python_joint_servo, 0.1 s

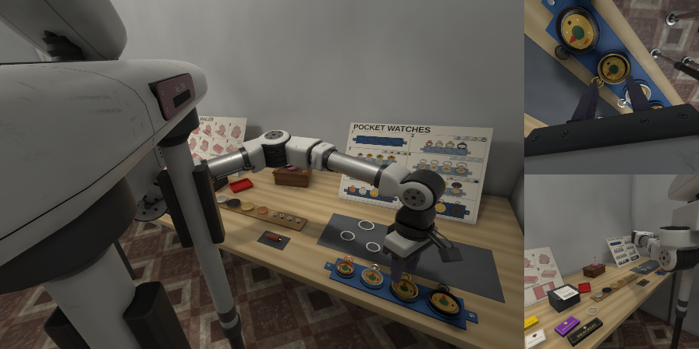R joints 66 96 96 75 82 86 13, 93 -595 56, 0 0 -100, -43 90 0, 44. Torso joints 584. Base. Camera -292 -298 548, 89 1 -45, -5 -99 -11
arm.servo_j([1.159, 1.683, 1.676, 1.316, 1.437, 1.497, 0.230])
arm.gripper.move(0.044)
torso.move(0.584)
base.move(0.000, 0.000, 0.000)

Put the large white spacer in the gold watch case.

arm.servo_j([1.054, 1.695, 1.666, 1.347, 1.429, 1.506, 0.304])
arm.gripper.move(0.058)
